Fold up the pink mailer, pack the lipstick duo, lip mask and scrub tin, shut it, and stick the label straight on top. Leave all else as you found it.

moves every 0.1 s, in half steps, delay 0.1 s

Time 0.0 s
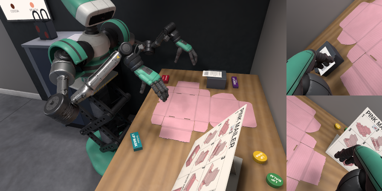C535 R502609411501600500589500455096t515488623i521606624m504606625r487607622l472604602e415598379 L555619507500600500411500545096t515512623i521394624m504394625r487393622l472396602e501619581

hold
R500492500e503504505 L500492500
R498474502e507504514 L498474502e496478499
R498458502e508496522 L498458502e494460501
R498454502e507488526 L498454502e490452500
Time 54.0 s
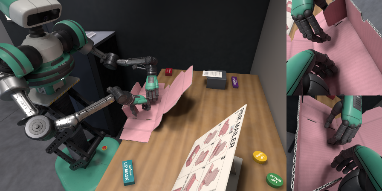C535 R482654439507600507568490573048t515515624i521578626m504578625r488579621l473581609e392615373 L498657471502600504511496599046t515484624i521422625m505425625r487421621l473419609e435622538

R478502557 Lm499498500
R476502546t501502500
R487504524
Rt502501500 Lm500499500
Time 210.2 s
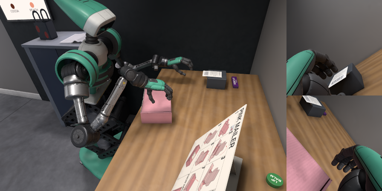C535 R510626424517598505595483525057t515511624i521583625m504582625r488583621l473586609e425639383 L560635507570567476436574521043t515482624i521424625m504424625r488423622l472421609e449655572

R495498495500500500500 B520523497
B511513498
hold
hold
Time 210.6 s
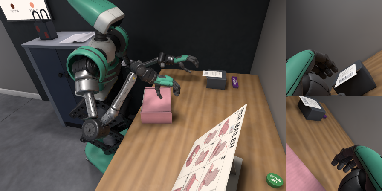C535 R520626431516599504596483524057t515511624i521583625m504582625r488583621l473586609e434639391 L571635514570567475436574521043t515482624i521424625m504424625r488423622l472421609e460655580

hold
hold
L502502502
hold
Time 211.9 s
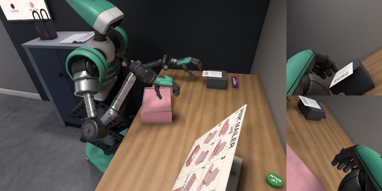C535 R519626430517599504596483524057t515511624i521583625m504582625r488583621l473586609e434639391 L576639511570567475437574522043t515482624i521424625m504424625r488423622l472421609e463655577

L498498500
L502500498t500498500i500502500m500503500r500503500l500505500
L513504499t500495500i500505500m500505500r500505500l500507500
L523506497502498500500m500505500r499506500l500506500
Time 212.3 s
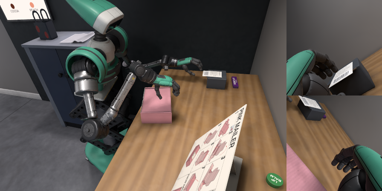C535 R519625431517598504596483524057t515511624i521583625m504582625r488583621l473586609e434639391 L577639511570567475437574521042t515482624i521424625m504425625r488424622l472422609e464655577

L533506491t500496500i500505500m500505500r499506500l500506500
L537504487t500496500i500504500m500505500r500506500l500506500
L533502489t500496500i500504500m500505500r500506500l500505500
L526500493t500496500i500504500m500505500r500506500l500505500
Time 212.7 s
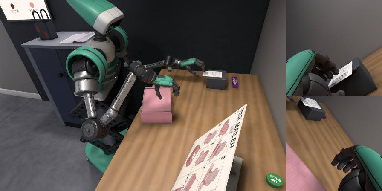C535 R519625430517599504596483524057t515511624i521583625m504582625r488583621l473586609e434639391 L583640510570567477436574521030t515476624i521430625m504432625r487432622l472431609e468655574

L513500497t500496500i500504500m500505500r500506500l500505500
L504500499t500496500i500505500m500505500r500506500l500505500
Lt500496500i500505500m500505500r500506500l501504500
Lt500496500i500505500m500505500r500506500l501504500
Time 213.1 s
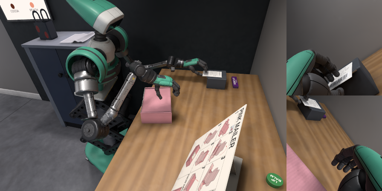C535 R519625430517599504596483524057t515511624i521583625m504582625r488583621l473586609e434639391 L586641509570567477436574521020t515472624i521436625m504438625r487439622l472438609e471654572

Lt500495500i500505500m500505500r500506500l500504500
Lt500495500i500505500m500505500r500506499l500504500
Lt500495500i500505500m500505500l500504500
Lt499495500i500505500m500505500l500504500
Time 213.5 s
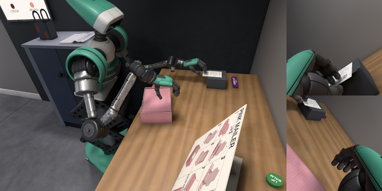C535 R519626430517599504596483524057t515511624i521583625m504582625r488583621l473586609e434639391 L586641509570567477436574521008t516466624i521442625m504444625r487447622l472443609e471654572

Lt500494500i500505500m500501500
Lt500496499m500502499r500501500l500502500
Lt500492497i500502499m500504498r500503500l500504500
Lt500491497i499503498
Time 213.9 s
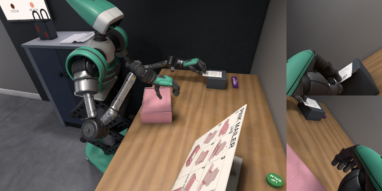C535 R519625431517598504596483524057t515511624i521583625m504582625r488583621l473586609e434639391 L586640509570567477436574521003t515464625i521447626m504445626r487449621l472447609e471654572

Lr500501500
L500498500t501491497r501501500
L500488500t501490497i500503499m501505498l500501500
L500472502t501490497r501502499
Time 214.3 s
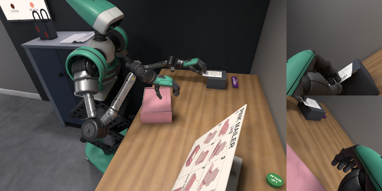C535 R519625430517598504596483524057t515511624i521583625m504582625r488583621l473586609e434639391 L586640508570567477437574522002t515464625i520448625m503446626r487450622l472450609e471654572

L498462502t501490497i500504499
L496454501t501490497i500506498r500503499
L494442501t501490496i499507497m500503498r500501500
L495434503t500489496i499508496m500504498
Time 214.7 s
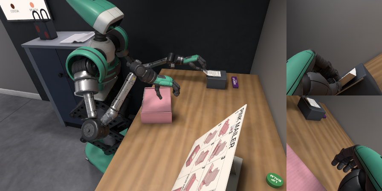C535 R519626430517599504596483524057t515511624i521583625m504582625r488583621l473586609e434639391 L586633509570567477436574521000t516460624i521448625m504449625r488452621l472451609e474653573

L495428503i499508497r500501500
L496426501t501489496
L496426501e538476506
L496430501e536476505
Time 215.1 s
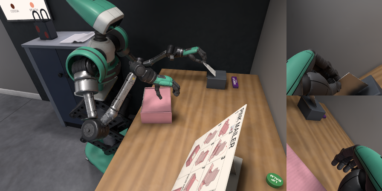C535 R519625430517599504596483524057t515511624i521583625m504582625r488583621l473586609e434639391 L585619509570567477436574521000t515459623i520448625m504449625r488453621l472451609e480649574

L498456502
hold
hold
hold
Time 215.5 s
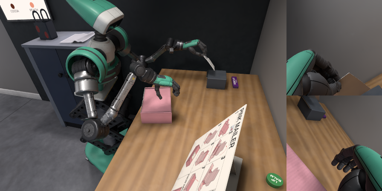C535 R519625430517598504596483524057t515511624i521583625m504582625r488583621l473586609e434639391 L584610509570567476436574521000t515459623i520448625m504449625r488453621l472451609e485646574

R523500505498480502500t500507500i500494500m500495500r500494500l500493500 L467502464500492500500
R547502512495460505500t500513500i500488500m500489500r500489500l500487500 L434502427500482500500
R560504515494450507500t500508500i500492500m500492500r500492500l499493500 L418502405500476498500
R561504513495450505500t500505500i500499500m501500500r500495500l500497500 L418502405500476498500e488520414
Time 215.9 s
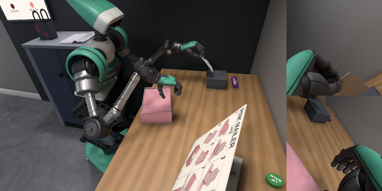C535 R522626431515599504593484532050t515514624i521579625m504579625r488580622l473581609e439637391 L580611505571567479435574519000t515459623i520448625m504449625r488453621l472451609e483649567

R560502517495450505500t500499500i500499500m500499500l500498500 L417504409500476500500e510498441
R559502519495450505500t500503500i500496500m500496500r500497500l500497500 L422502416500478500500e532482456
R560502517495450505500t500505499i500497500m500497500 L450502447500486500500e527484471
R558504514495450503500t500501500m500499500 L480500477e513492486
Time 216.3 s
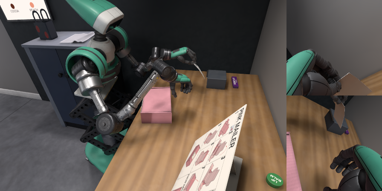C535 R534626434509600504577491563038t515521624i521574625m504574625r488573622l473574609e454632393 L563611487574567491434574508000t515459623i520448625m504449625r488453621l472451609e484650553

R560502517495450503500t500502500i500499500m500499500 Le505496497
R556502516495454505500t500507499i500496500m500497500 Lt501490497i500509496
R535500509495470503500t500501500i500499500m500499500
Rt500498500
